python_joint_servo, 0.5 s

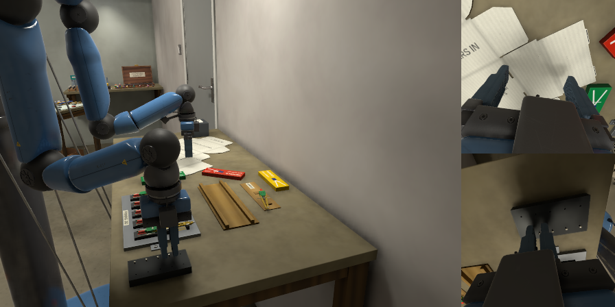R joints 27 -6 117 0 -111 51, 357 -357 42, 0 0 -100, -98 -20 0, 11. L joints 13 -2 116 0 -114 -13, 400 287 57, 0 0 -100, 0 -100 0, 94. Torso joints 686. Base. Camera 420 -941 441, 11 94 -31, 99 -13 -2
right.servo_j([0.472, -0.098, 2.038, 0.002, -1.941, 0.897])
right.gripper.move(0.011)
left.servo_j([0.218, -0.041, 2.029, 0.000, -1.988, -0.218])
left.gripper.move(0.094)
torso.move(0.686)
base.move(0.000, 0.000, 0.000)

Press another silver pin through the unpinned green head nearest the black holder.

right.servo_j([0.471, -0.104, 2.018, 0.001, -1.914, 0.899])
